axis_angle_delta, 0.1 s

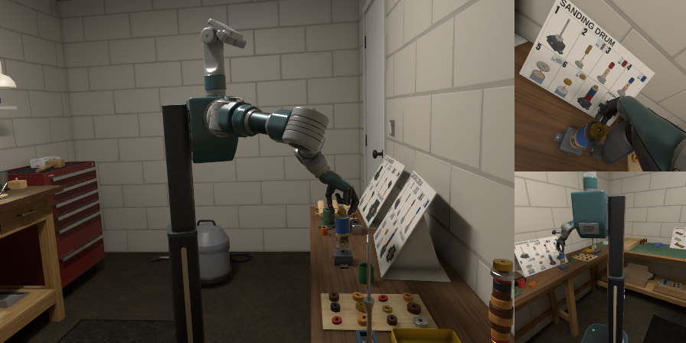R 418 -209 180, 0 3 -100, 88 -47 -1, 40, tips 15 19 124, 24 74 125, 6 74 125, -10 40 66, -21 39 59. Base. Camera -111 -1448 515, 20 97 -14, 98 -21 -5

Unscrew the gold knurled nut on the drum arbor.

position: 0.2 -0.1 0.0; rotation: -0.02 0.03 -1.00 30.6; gripper: 3.5; thumb: 0.0 0.3 0.0; index: 0.0 -0.3 0.0; middle: 0.0 -0.4 0.0; ring: 0.0 0.0 0.0; little: 0.0 0.0 0.0
base: 0.0 0.0 0.0
